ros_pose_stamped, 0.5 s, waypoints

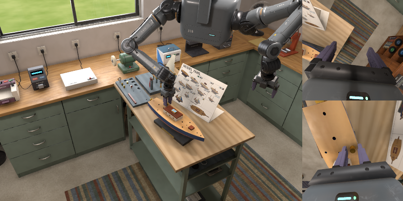R 228 -142 144, 0 0 -100, -92 40 0, 32. L 266 428 459, -34 5 -94, 21 98 -3, 94. Base. Camera 1525 402 1237, -71 -37 -61, -46 89 0
right_pose: {position: {x: 0.2280, y: -0.1419, z: 0.1445}, orientation: {x: 0.550, y: -0.835, z: 0.001, w: 0.000}}
right_gripper: {position: 0.0321}
left_pose: {position: {x: 0.2663, y: 0.4276, z: 0.4592}, orientation: {x: -0.107, y: -0.979, z: -0.004, w: 0.176}}
left_gripper: {position: 0.0940}
base: {forward: 0.0000, left: 0.0000, turn_left: 0.000}

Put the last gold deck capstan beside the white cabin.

right_pose: {position: {x: 0.2189, y: -0.1620, z: 0.1705}, orientation: {x: 0.550, y: -0.835, z: 0.001, w: 0.000}}
left_pose: {position: {x: 0.2663, y: 0.4276, z: 0.4592}, orientation: {x: -0.107, y: -0.979, z: -0.004, w: 0.175}}
base: {forward: 0.0000, left: -0.0002, turn_left: 0.000}
